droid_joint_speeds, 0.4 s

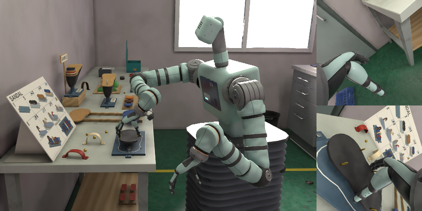R joints 89 33 -76 110 96 -135 149, 495 -42 42, -3 -19 -98, 98 -21 1, 80, tips 13 -11 103, 18 81 105, 4 83 106. L joints 6 19 26 138 80 -134 48, 367 360 -12, -13 0 -99, -99 0 13, 81, tips 13 10 103, 18 -89 104, 3 -90 105. Torso joints 167. Base. Camera 722 1275 548, -26 -93 -27, -96 26 1

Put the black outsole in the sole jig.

[0.10, -0.08, -0.08, -0.14, 0.18, -0.09, -0.02, 0.19, 0.000, 0.000, 0.000, 0.000, 0.000, 0.000, 0.000, 0.000, 0.000, 0.00, 0.00, 0.00, 0.00, 0.00, 0.00, 0.00, 0.00, 0.000, 0.000, 0.000, 0.000, 0.000, 0.000, 0.000, 0.000, 0.000, 0.000, 0.000, 0.000, 0.000]
